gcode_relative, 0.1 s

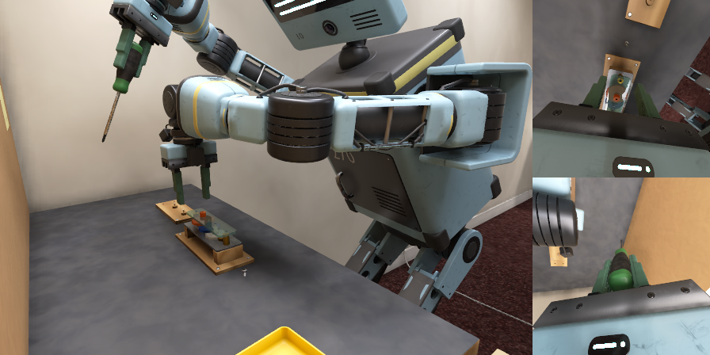R 614 -84 376, 40 12 -91, 69 61 39, 29. L 511 -70 99, -1 1 -100, -99 -17 1, 50. Base. Camera 658 642 322, -41 -88 -25, -91 42 -2

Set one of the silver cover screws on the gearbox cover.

T1 G91 G1 X0.0 Y0.0 Z0.0 A0.0 B0.0 C0.0 S0.6
T2 G91 G1 X2.5 Y-14.6 Z-6.5
